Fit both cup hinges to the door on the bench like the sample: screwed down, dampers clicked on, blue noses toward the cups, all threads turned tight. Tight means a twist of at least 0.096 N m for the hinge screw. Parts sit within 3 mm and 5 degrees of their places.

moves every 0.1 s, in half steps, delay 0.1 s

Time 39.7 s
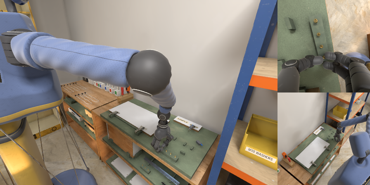C523 R535676424501600501414501449000t500487659i515511660m485508660e503524342

Rt500501500i500498500m500501500
Rt500502500
hold
hold
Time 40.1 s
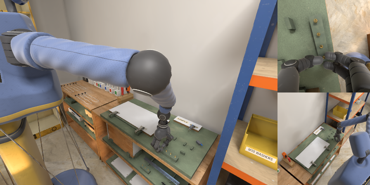C523 R535676423501600500414501449001t500487658i515511660m485509660e503524342

hold
R497496501
R497492503
R497486503
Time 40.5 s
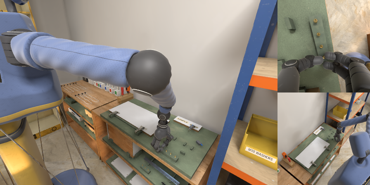C523 R535676424501600500414501449000t500487659i515511660m485509660e503524342

R497478501
R497460503
R492446509
R476448535497504501500e508484517
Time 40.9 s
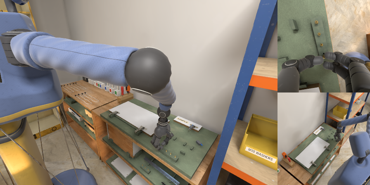C523 R534670424501600501414501449000t500487659i515511661m485509660e502523340

R459460565497508503500e522488544
R447474588495510502500e533498571
R442484595495512502500e534504578
R440486599497512503500
